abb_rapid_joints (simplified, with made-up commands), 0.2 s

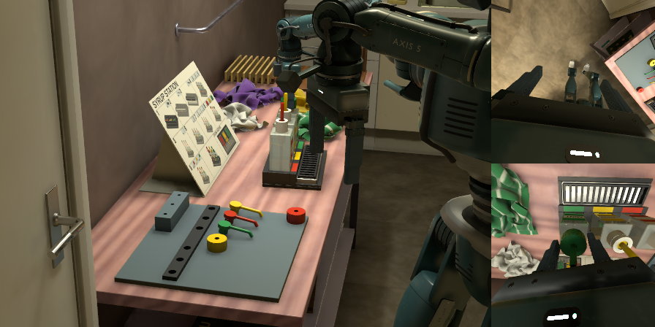R joints 77 103 -108 40 -64 73 126, 94 -811 174, 0 0 -100, 24 97 0, 53. L joints 126 43 -104 98 117 -98 53, 436 202 438, 0 0 -100, 0 -100 0, 110. Torso joints 459. Base. Camera 909 1178 884, -30 -87 -39, -95 33 0
T_ROB_R: MoveAbsJ [77.4,102.8,-108.1,39.6,-64.1,73.3,126.4], v10, fine, tool0;
T_ROB_R: g_MoveTo 52.7;
T_ROB_L: MoveAbsJ [126.5,43.3,-103.7,97.6,117.4,-98.5,53.1], v10, fine, tool0;
T_ROB_L: g_MoveTo 110.0;
Set_torso [459.5];
Set_base [0.0,0.0,0.0];

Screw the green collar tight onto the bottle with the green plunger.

T_ROB_R: MoveAbsJ [77.6,102.6,-108.5,39.4,-63.9,73.1,124.3], v10, fine, tool0;
Set_base [0.0,0.1,0.0];
